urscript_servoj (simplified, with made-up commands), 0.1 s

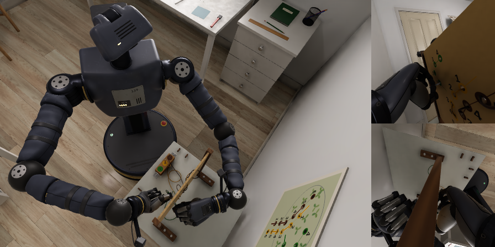R joints 94 25 -87 83 -57 67 -48, 536 70 949, -19 96 -22, 1 -22 -98, 7, tips 18 31 106, 18 63 107, 6 44 73, -10 41 63, -21 39 57. L joints 57 28 -36 69 129 -75 -48, 580 71 944, -25 -76 -61, -28 65 -70, 0, tips 18 -38 106, 19 -52 108, 7 -44 68, -10 -41 60, -22 -40 55. Torso joints 549. Base. Camera 645 14 1791, -40 20 -89, 28 96 9
right: servoj([1.6347, 0.4369, -1.5269, 1.4422, -0.9939, 1.1669, -0.8296])
right: rq_move(235)
right: set_thumb([0.018, 0.031, 0.106])
right: set_index([0.018, 0.063, 0.107])
right: set_middle([0.006, 0.044, 0.073])
right: set_ring([-0.010, 0.041, 0.063])
right: set_little([-0.021, 0.039, 0.057])
left: servoj([0.9874, 0.4942, -0.6282, 1.2059, 2.2437, -1.3010, -0.8356])
left: rq_move(255)
left: set_thumb([0.018, -0.038, 0.106])
left: set_index([0.019, -0.052, 0.108])
left: set_middle([0.007, -0.044, 0.068])
left: set_ring([-0.010, -0.041, 0.060])
left: set_little([-0.022, -0.040, 0.055])
set_torso([0.549])
set_base([0.000, 0.000, 0.0000])

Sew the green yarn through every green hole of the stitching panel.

right: set_middle([0.006, 0.044, 0.074])
right: set_ring([-0.010, 0.041, 0.064])
right: set_little([-0.021, 0.039, 0.059])
left: servoj([0.9851, 0.4960, -0.6275, 1.2105, 2.2422, -1.2956, -0.8336])
left: set_thumb([0.018, -0.040, 0.106])
left: set_index([0.019, -0.049, 0.107])
left: set_middle([0.007, -0.044, 0.067])
left: set_little([-0.021, -0.040, 0.055])
set_base([0.000, 0.000, -0.0001])
